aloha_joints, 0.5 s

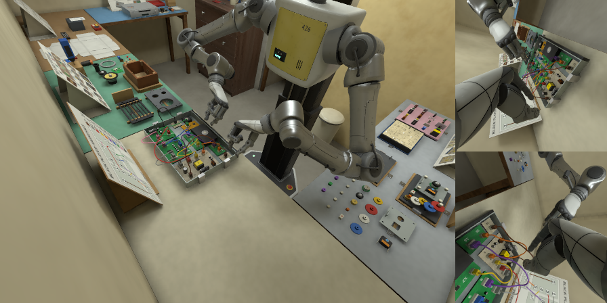R joints 38 53 -71 141 12 -53 -2, 485 -61 193, 64 3 -77, -2 100 2, 10, tips 15 32 134, 17 70 136, 6 47 80, -11 43 71. L joints 18 39 -15 122 -121 71 121, 516 135 204, 58 0 -82, 0 100 0, 11, tips 15 -31 135, 16 -70 136, 7 -47 80, -11 -44 71. Torso joints 819. Base. Camera 896 491 760, -47 -48 -74, -77 63 7
[0.319, 0.687, -0.263, 2.136, -2.108, 1.242, 2.106, 0.10, 0.015, -0.031, 0.135, 0.016, -0.070, 0.136, 0.007, -0.047, 0.080, -0.011, -0.044, 0.071, 0.656, 0.929, -1.240, 2.455, 0.208, -0.931, -0.039, 0.10, 0.015, 0.032, 0.134, 0.017, 0.070, 0.136, 0.006, 0.047, 0.080, -0.011, 0.043, 0.071, 0.819, 0.000, 0.000, 0.000]

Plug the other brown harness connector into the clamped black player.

[0.427, 0.656, -0.268, 2.110, -2.113, 1.302, 2.157, 0.11, 0.015, -0.031, 0.135, 0.016, -0.070, 0.136, 0.006, -0.047, 0.080, -0.011, -0.044, 0.071, 0.822, 1.153, -1.178, 2.417, 0.572, -0.759, -0.101, 0.10, 0.016, 0.032, 0.134, 0.017, 0.069, 0.135, 0.006, 0.047, 0.080, -0.011, 0.043, 0.071, 0.819, 0.000, 0.000, 0.000]
